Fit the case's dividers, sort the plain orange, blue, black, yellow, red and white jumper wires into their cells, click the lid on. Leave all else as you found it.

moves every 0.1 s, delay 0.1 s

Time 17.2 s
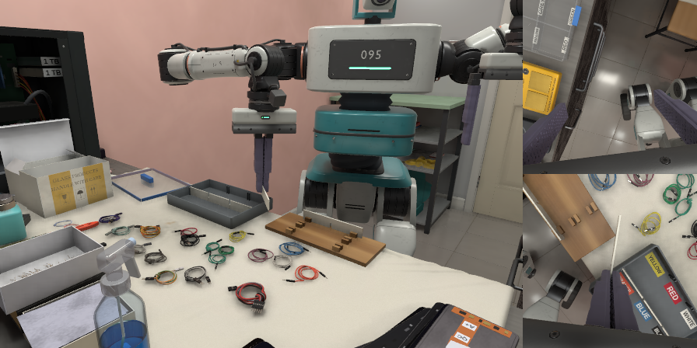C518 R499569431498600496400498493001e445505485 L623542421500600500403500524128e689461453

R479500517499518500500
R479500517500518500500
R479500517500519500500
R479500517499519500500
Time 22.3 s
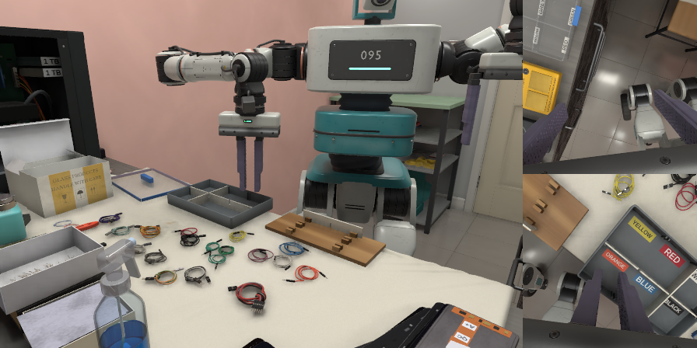C518 R497572437499600500400499509021e443506490 L623542421500600500403500524128e689461453

R523500485500482499500
R524500485499483500500
R524500485499482500500e513498475
R523500484500482500500
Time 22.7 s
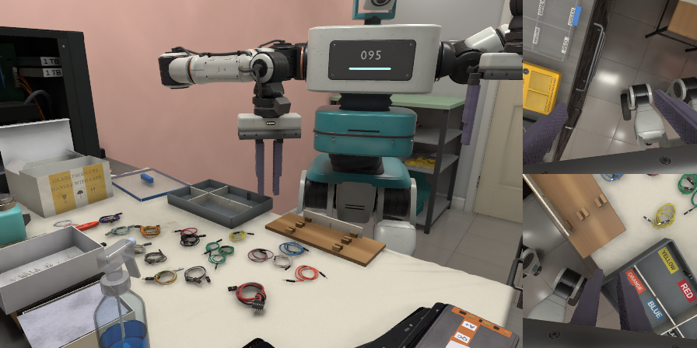C518 R507572430500600500402500481021e449506478 L623542421500600500403500524128e689461453

R523500485500482500500
R523500486500482500500
R523500485499482499500
R524500484499483499500
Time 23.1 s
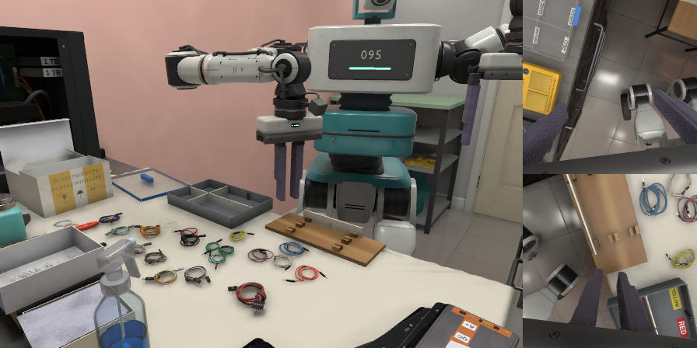C518 R517572424500600500411500455021e456506468 L623542421500600500403500524128e689461453

R524500485500483500500
R523500485500482500500
R523500485500482500500
R520500487499485500500
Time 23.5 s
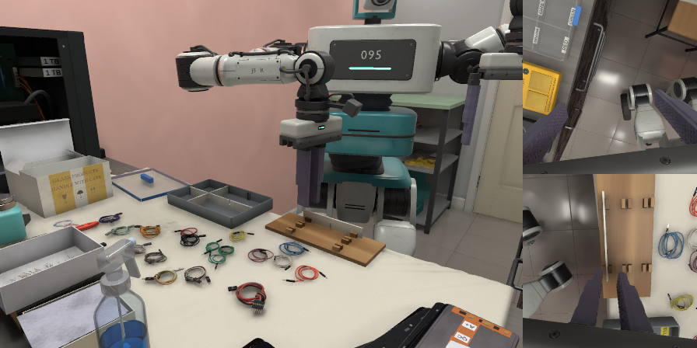C518 R528572417500600501426500432021e465507458 L622542421500600500403500524128e689461453

R515500491499489500500
R509500494500493499500
hold
hold
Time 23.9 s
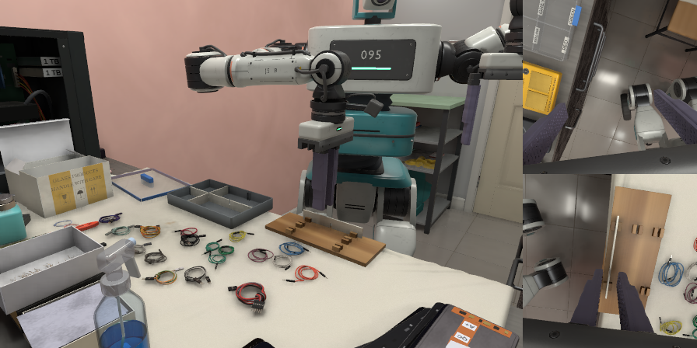C518 R532572414500600500435501424021e469507455 L623542421500600500403500525128e689461453

hold
R500508500e500500500
R500516500
R500519500499500501500
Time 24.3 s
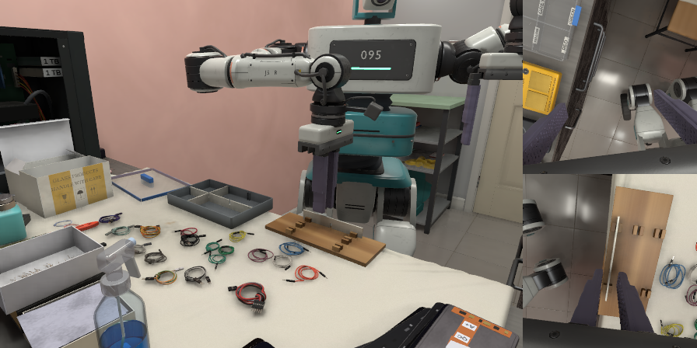C518 R532575414501600500435501424021e469508455 L623542421500600500403500524128e689461453

R500517501
R500510501
hold
hold
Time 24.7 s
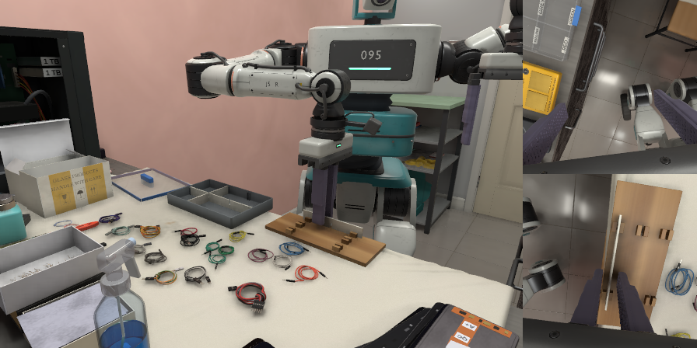C518 R532580414500600499435499424021e469510455 L623542421500600500403500524128e689461453

R500500500500500500478
hold
hold
hold
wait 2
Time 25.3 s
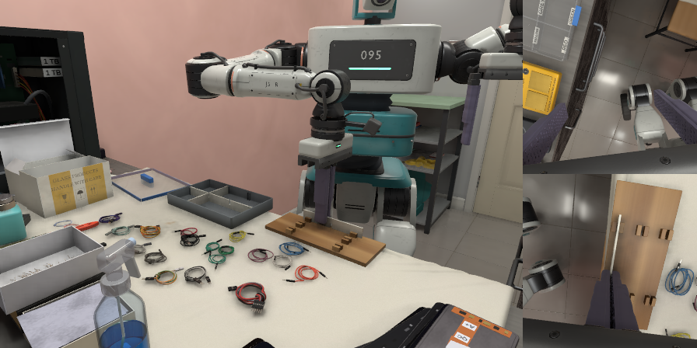C518 R532580414500600499435499424001e469510455 L623542421500600500403500524128e689461453

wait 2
R500487500
R498474501500501500500
R489473506500507500500
R481481511500513500500
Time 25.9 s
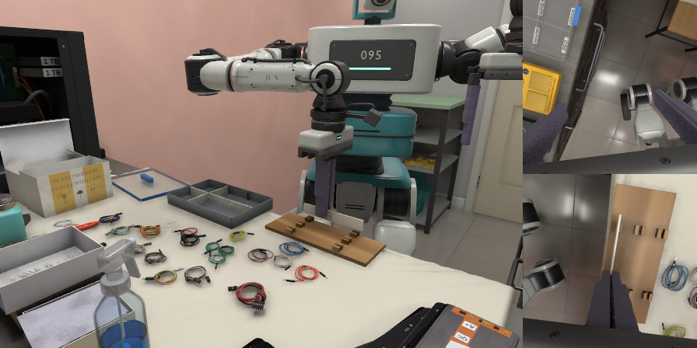C518 R531573415500600499433499426001e467506457 L623542421500600500403500524128e689461453

R479489512500516500500
R481496511500517500500
R483500510500518501500
R483501510499518501500e488497513
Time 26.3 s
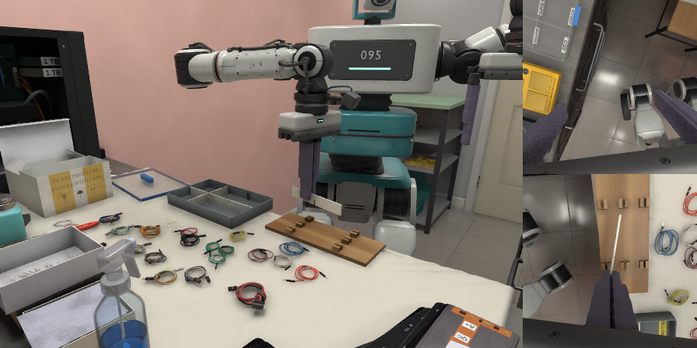C518 R522569420500600498417499444001e460505463 L623542421500600500403500525128e689461453

R483500510499518501500
R482500510500518500500
R482501510500518500500
R483500510499518500500
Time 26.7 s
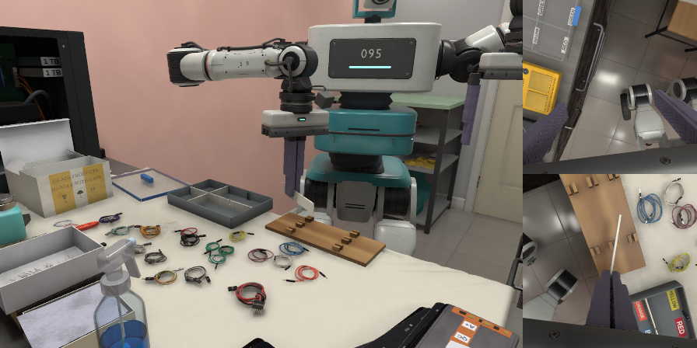C518 R514569425498600498404498473001e454505470 L622542421500600500403500524128e689460452

R483499510499518501500
R483500510499518500500
R483500510499518500500
R483500510499518500500
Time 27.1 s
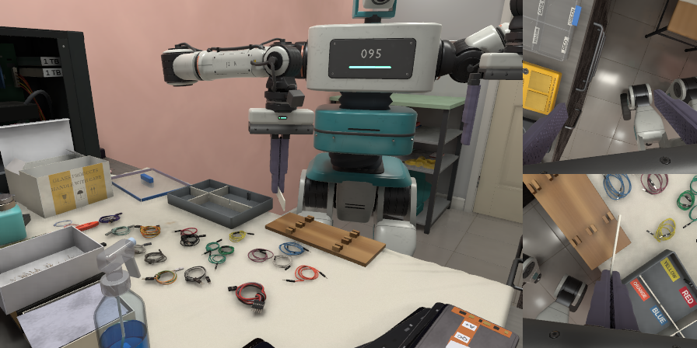C518 R507569429498600496400497497001e449505478 L623542421500600500403500524128e689460452

R483500510499518500500
R483500510499518500500
R483500510500518500500
R483500510499518500500
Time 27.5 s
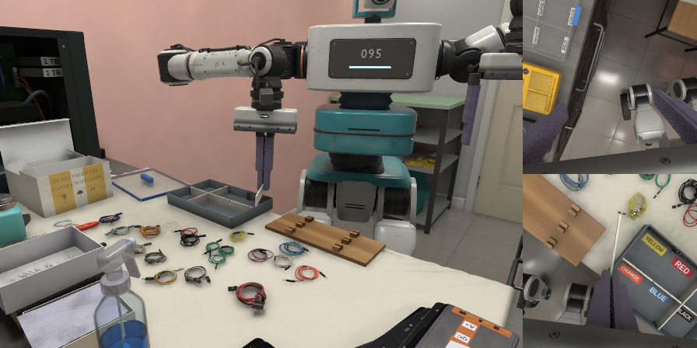C518 R500569433496600495403498525001e445505486 L622542421500600500403500524128e689460452

R483500510499518500500
R483500510499518500500
R482502511499517500500
R481504511499516500500
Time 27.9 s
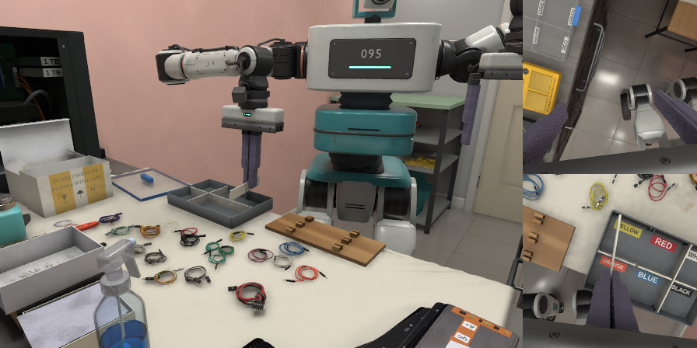C518 R492569438495600495414499550001e441505495 L622542421500600500403500524128e689460452

R483508510499512500500
R487510508499507500500
R493507505500503500500
R498502501500501500500
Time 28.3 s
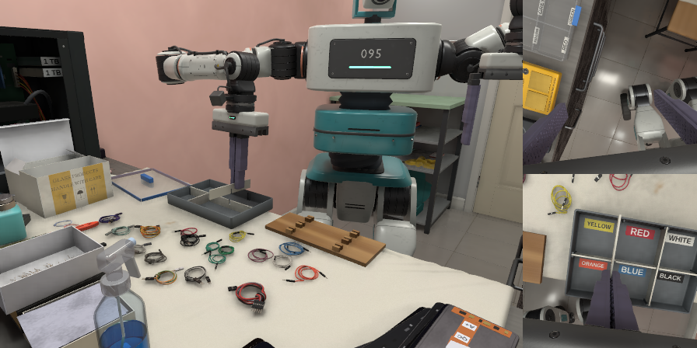C518 R485573442495600494423500564001e440506503 L622542421500600500403500524128e689460452

hold
hold
R500502500
R500504500
R500505500
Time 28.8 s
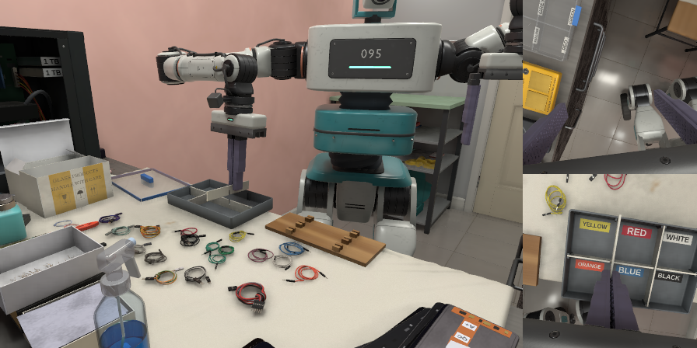C518 R485574442495600494423500564001e440506503 L622542421500600500403500524128e689460452

R500505500
R501505501
R501505502500501499500
R501504501501501499500
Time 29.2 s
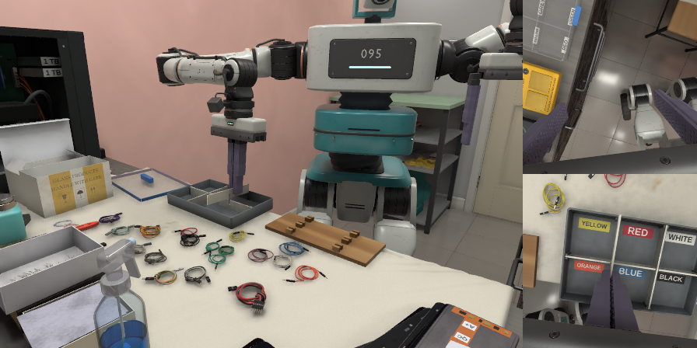C518 R486576442495600494423500564001e440506503 L623542421500600500403500524128e689460452

R500504500502500498500
R500507500503500497500
R499509500503500497500e501499497
R499509499503500498500
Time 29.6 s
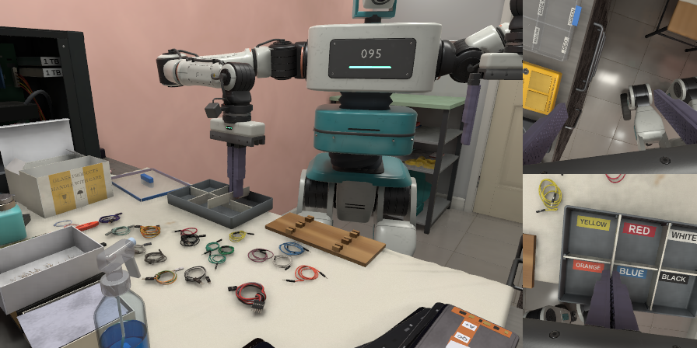C518 R486578442499600498423500564001e440507502 L623542421500600500403500524128e689460453

R500507499
R500505500
R500504500
hold
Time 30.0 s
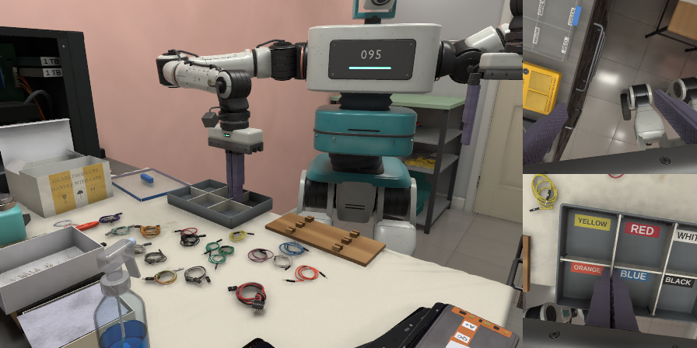C518 R485581442500600500423500564001e440507502 L623542421500600500403500525128e689461453

hold
R500501500500500500520
hold
hold
hold
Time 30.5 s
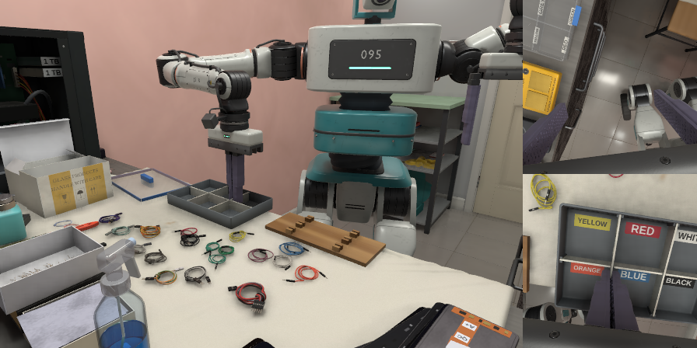C518 R485581442500600500423500564020e440507501 L623542421500600500403500524128e689461453

hold
hold
R500498500
R500491500
R501484497
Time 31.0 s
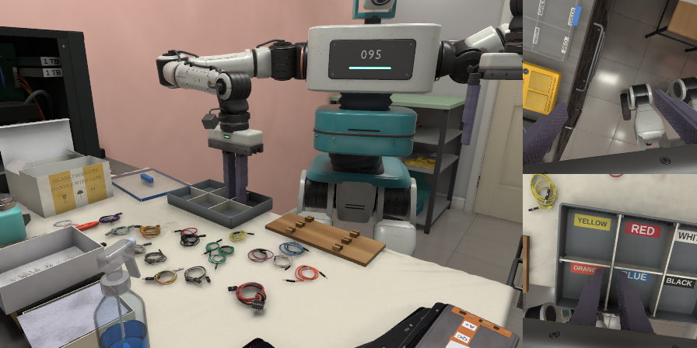C518 R486581442500600500423500564021e440507501 L622542421500600500403500524128e689461453

R509483483500503500500
R517487467500506500535
R522494459500507500500
R522498457500508500500
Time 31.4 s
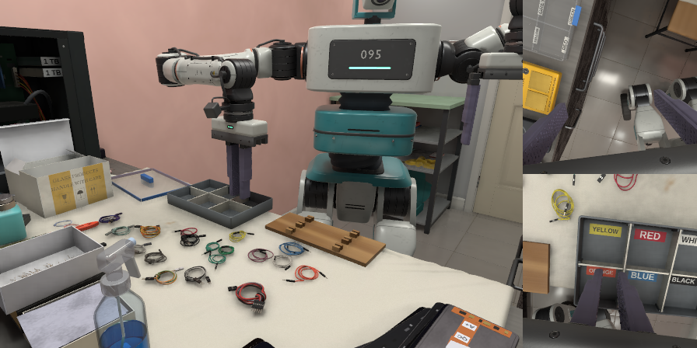C518 R490574432500600500427500569021e444507488 L623542421500600500403500524128e689461453

R523500456499509500500e522500456
R523500456499509500500e524499459
R523500456499509500500e526500462
R523500456499509500500
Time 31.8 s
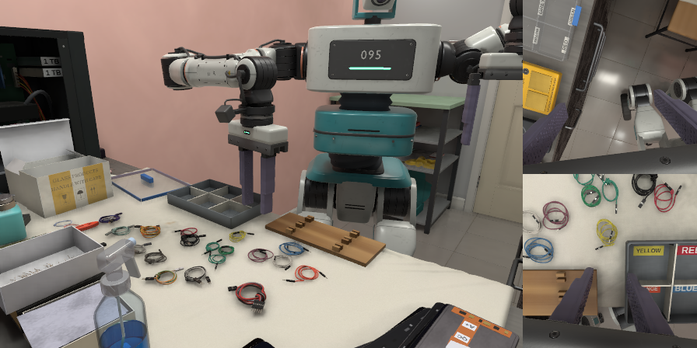C518 R501574413500600501437500578056e455507469 L623542421500600500403500525128e689461453

R522500456499508500500
R521500459499508500500
R516500468499506500500
R511500478499504500500
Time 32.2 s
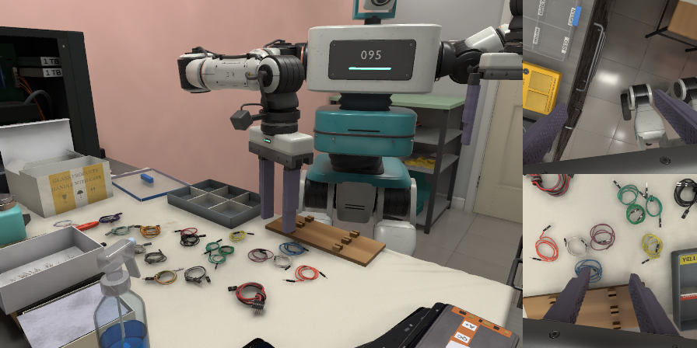C518 R510574395500600501447499585056e469508455 L623542421500600500403500524128e689461453

R505500488
R501500496499501500500
hold
hold
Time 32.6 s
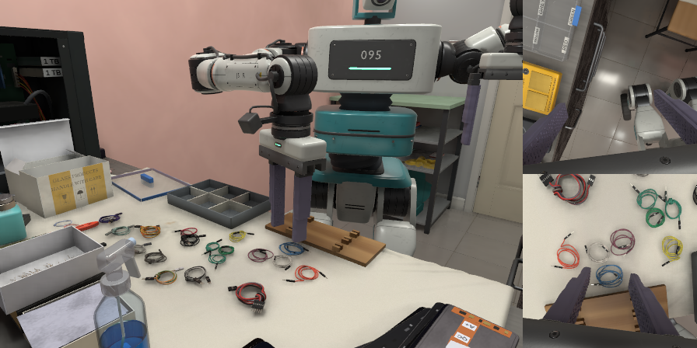C518 R512574391500600500450500587056e471508453 L623542421500600500403500525128e689461453

hold
R502505501500500500497
R504510503
R506515504
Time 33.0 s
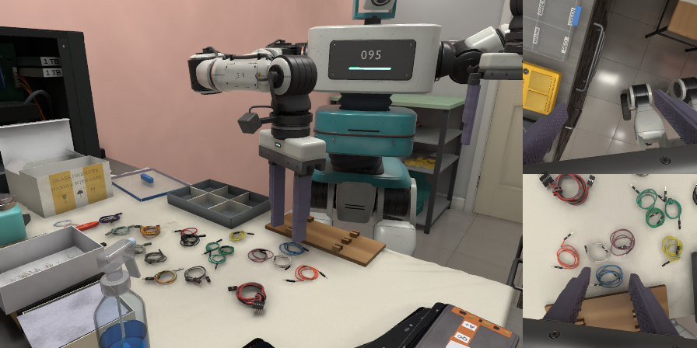C518 R513576391500600500450500587056e471509454 L623542421500600500403500524128e689461453

R506517503
R503518502
R501517501
R500510500
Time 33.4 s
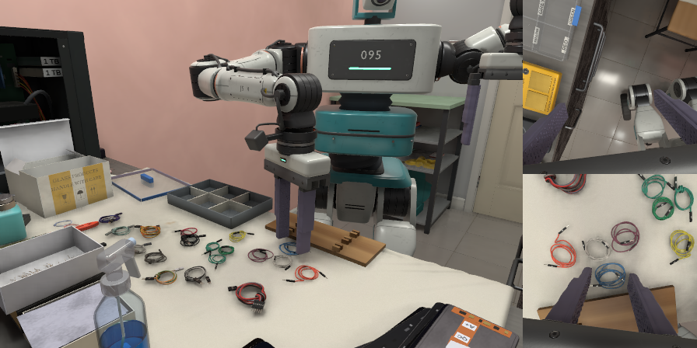C518 R514583392500600500450500587053e472513454 L623542421500600500403500524128e689461453

hold
hold
R499501500500500500480
hold
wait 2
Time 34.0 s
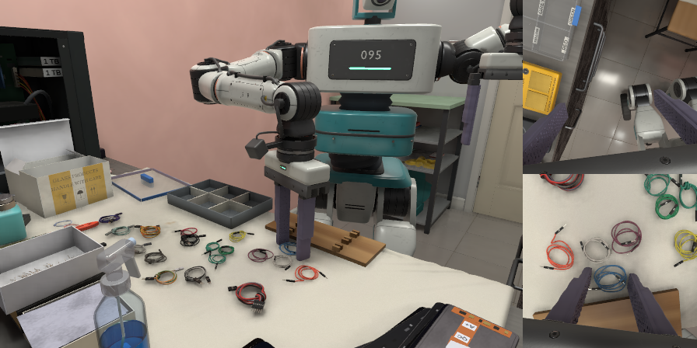C518 R515584392500600500450500587053e472513454 L623542421500600500403500524128e689461453

hold
hold
R500500500500500500497
R500491500e499491499
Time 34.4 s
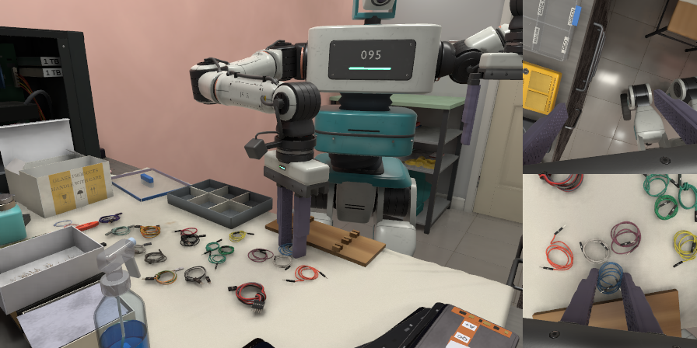C518 R514584392500600500450500587032e472513454 L623542421500600500403500524128e689461453

R500480500
R501476500
R501479500
R500487500
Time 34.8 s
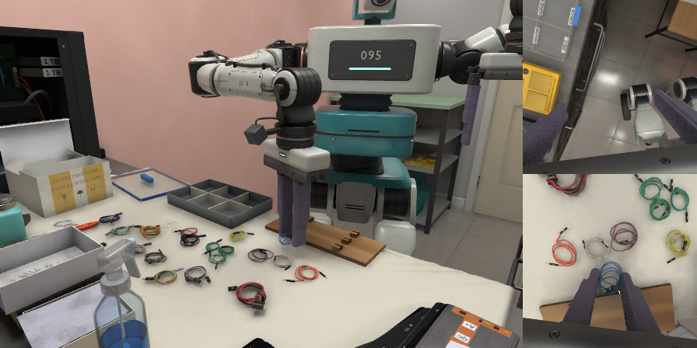C518 R514577392500600500450500587031e471508454 L623542421500600500403500525128e689461453

R500496500
hold
hold
hold
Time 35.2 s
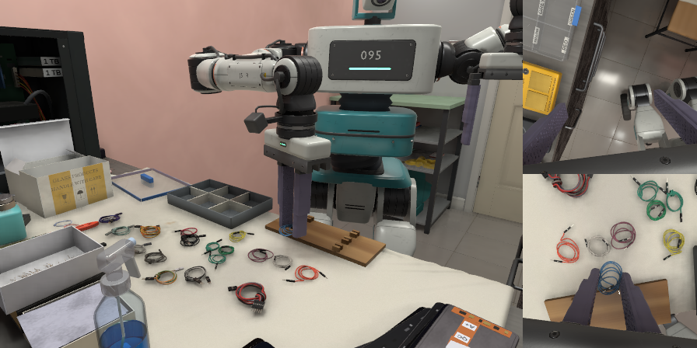C518 R514575392500600500450500587031e471507454 L622542421500600500403500524128e689461453

R495496508500499500500
R490492518500497500500
R483493530500495500500
R478497540500493500500
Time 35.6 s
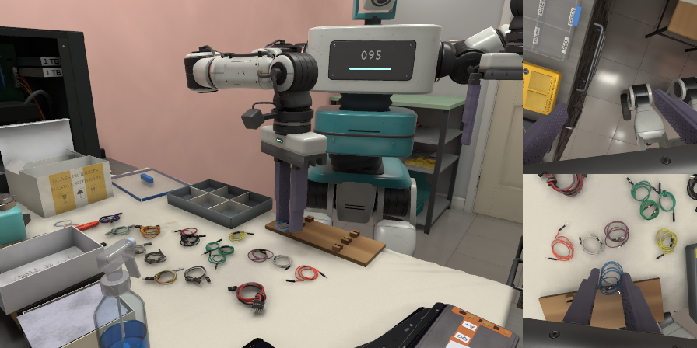C518 R512572397500600500447500585031e464507459 L623542421500600500403500525128e689461453

R475500544500492500500
R474500545501492500500
R475500545501492500500e471496541
R475501545501492500500
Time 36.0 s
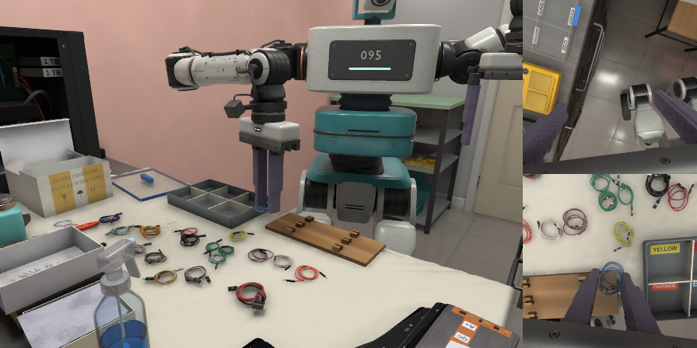C518 R501572417500600499438501578031e450506476 L622542421500600500403500525128e689461453

R474501545501492500500
R474501545501492500500
R475500544501492500500
R476501543501493500500
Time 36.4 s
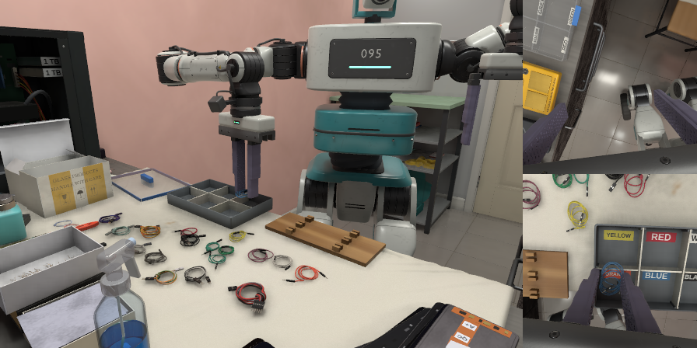C518 R488572439500600499427501569031e441505498 L622542421500600500403500524128e689460452

R480506536501494500500
R485512527501496500500
R491517515
R497519505
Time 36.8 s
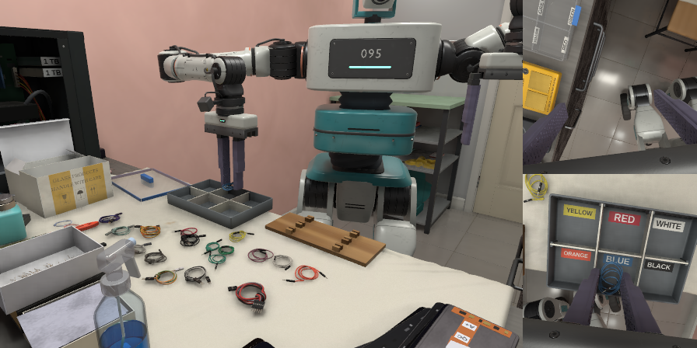C518 R482576450500600499423501564031e439505513 L622542421500600500403500524128e689460452

R500518500
R500515500
R500509500
R500503500
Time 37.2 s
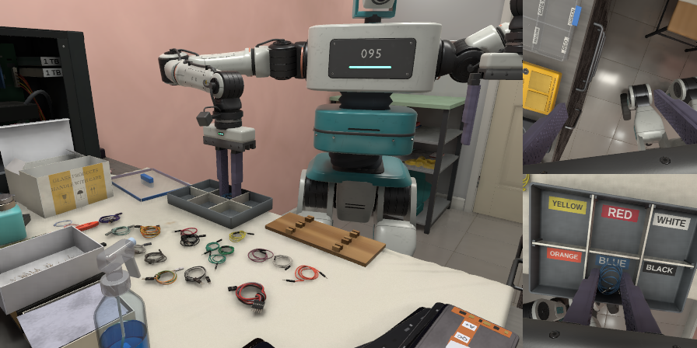C518 R481583451500600500423500564031e439506513 L622542421500600500403500524128e689460452

hold
hold
hold
hold
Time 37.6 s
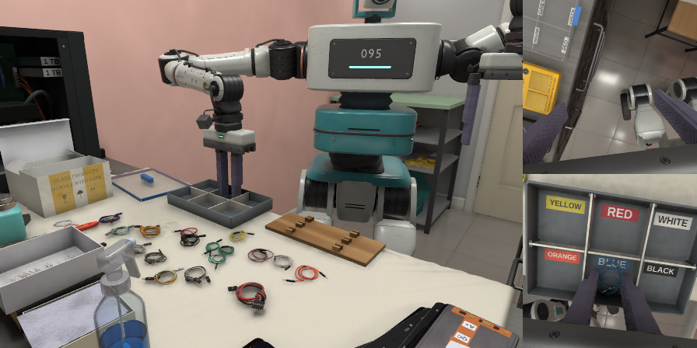C518 R481583451500600499423500564031e439506513 L622542421500600500403500524128e689460452

hold
R500500500500500500511
hold
hold
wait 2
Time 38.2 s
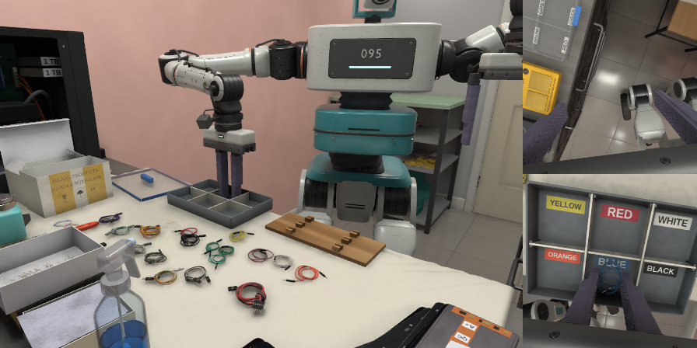C518 R481583451500600499423500564039e439506513 L623542421500600500403500524128e689460452

hold
R500498500
R500485500
R499474497500499500500
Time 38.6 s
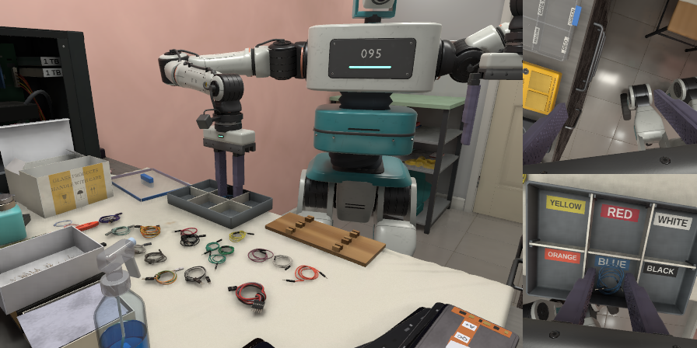C518 R481582451500600500423500564042e439506513 L622542421500600500403500524128e689460452

R496479484500493500500
R492490469501486500500
R490496461501483500500
R489499461500482500500e505499470
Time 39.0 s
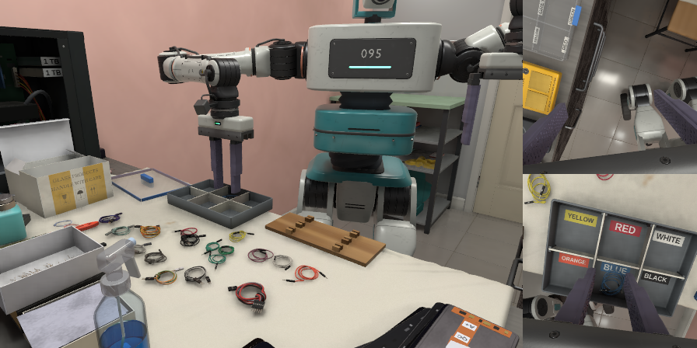C518 R479574442500600500415500553042e440506504 L622542421500600500403500524128e689460452

R489500462499482501500
R490500461499482501500
R490500461499482500500
R490500462499482500500
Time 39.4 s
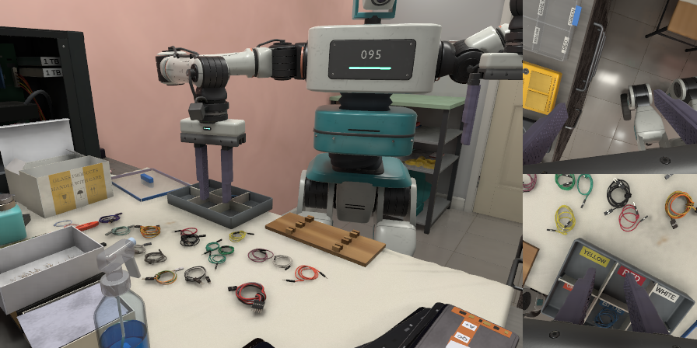C518 R474574424500600500404500528042e443506491 L623542421500600500403500525128e689461453

R489500462499482501500
R489500462500482501500
R490500462500483500500
R491500464499484500500e516497472
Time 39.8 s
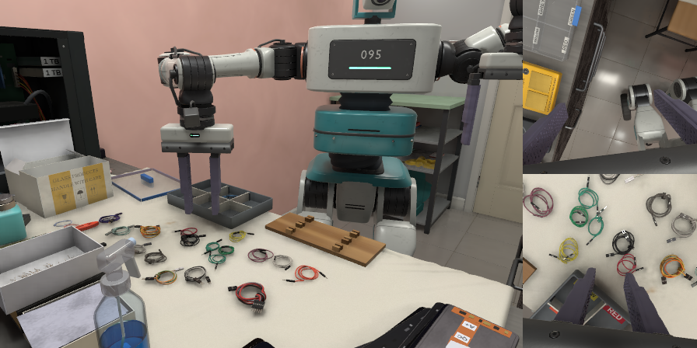C518 R470574408500600501400500501042e449507478 L623542421500600500403500524128e689461453

R492500471498486501500
R494500480499490501500
R497501490
R499500497499499500500
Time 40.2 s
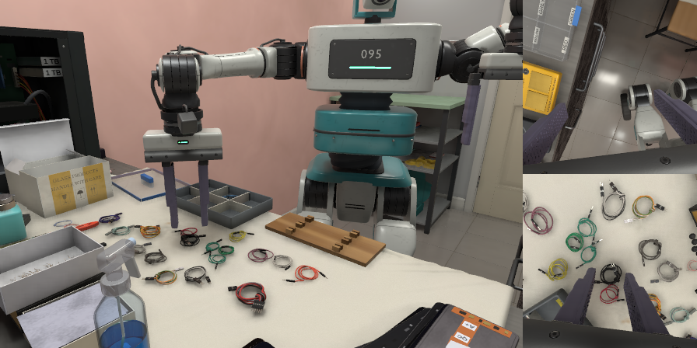C518 R467574397500600501402500483042e454506470 L623542421500600500403500524128e689460453

hold
hold
R500505502
R499510505
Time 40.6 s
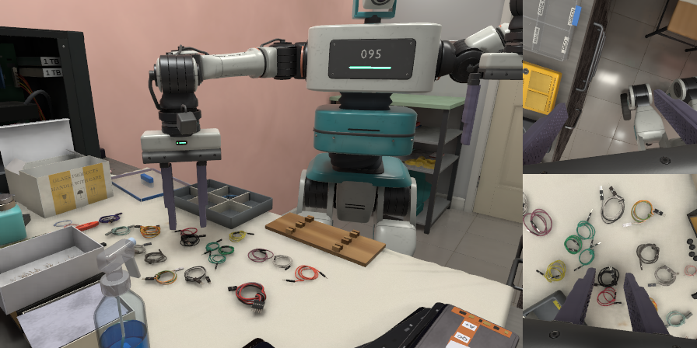C518 R467574397500600500402500482042e453506471 L623542421500600500403500524128e689460453

R498514508
R498517508
R498518505
R499517501
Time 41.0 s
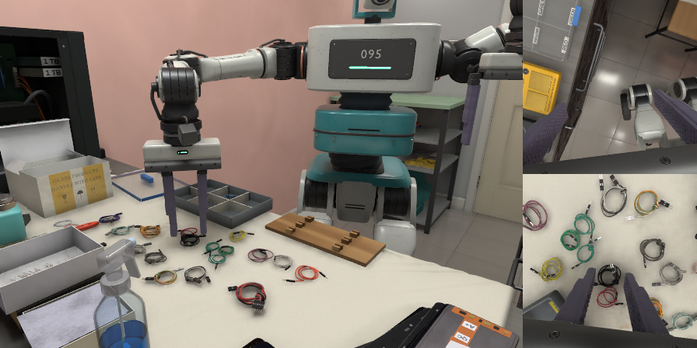C518 R466581400500600500402500482042e452509474 L622542421500600500403500524128e689460453

R500510500
hold
R500501500500500500486
hold
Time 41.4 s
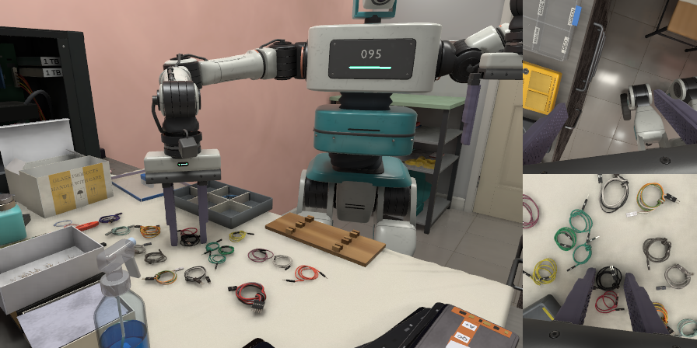C518 R466584400500600500402500482042e452510474 L623542421500600500403500524128e689460453

hold
hold
R501501500500500500497
hold
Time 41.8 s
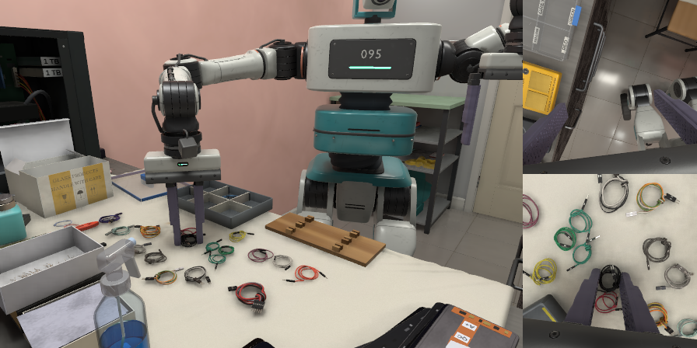C518 R466584400500600500402500482028e452510474 L623542421500600500403500524128e689460453

R500500500
R500491500
R500481500
R500476500
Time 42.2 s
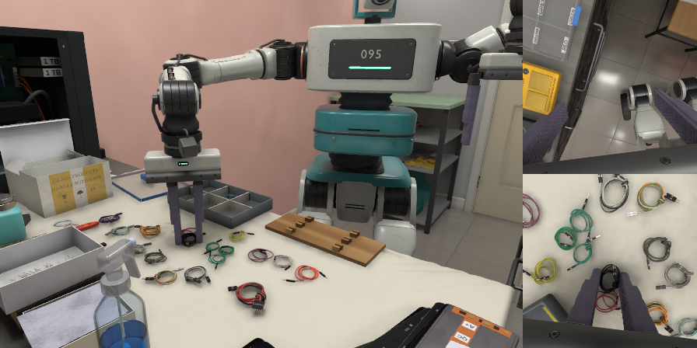C518 R466582400500600500402500482027e452509474 L622542421500600500403500524128e689460453

R500478500
R500487500
R500496500
hold
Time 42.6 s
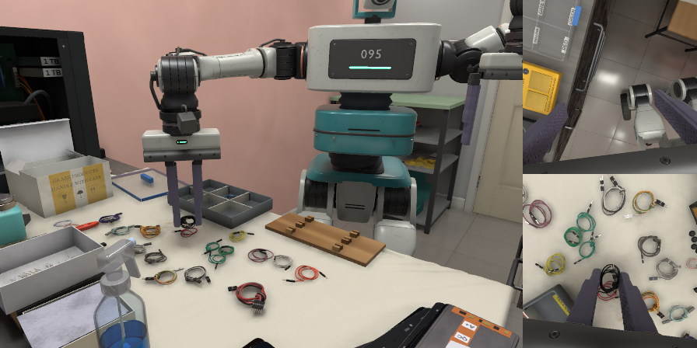C518 R466575400500600500402500482027e451507474 L623542421500600500403500524128e689460453

hold
hold
hold
hold
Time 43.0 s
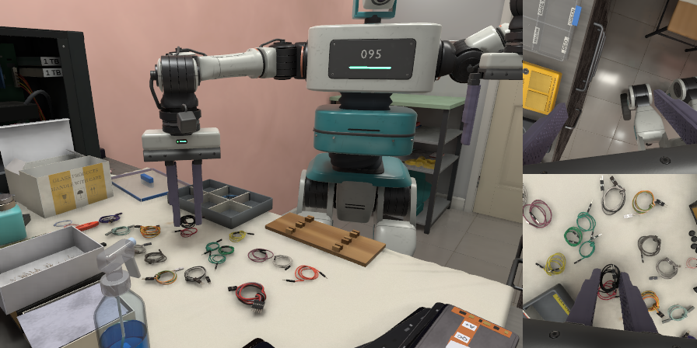C518 R466574400500600500402500482027e452507474 L623542421500600500403500524128e689460453

R500496510500497500500e494494508
R500492521500494500500
R501493533500489500500
R501497540500485500500
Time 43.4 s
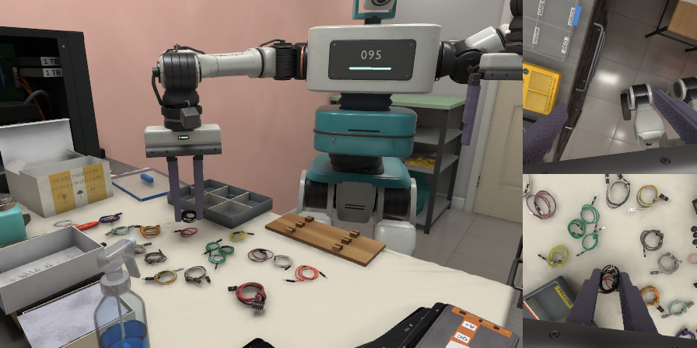C518 R466572406500600499403500476027e447505481 L623542421500600500403500525128e689461453

R501500544500483500500
R502500545501482499500
R502501546501482499500
R501501546501482500500
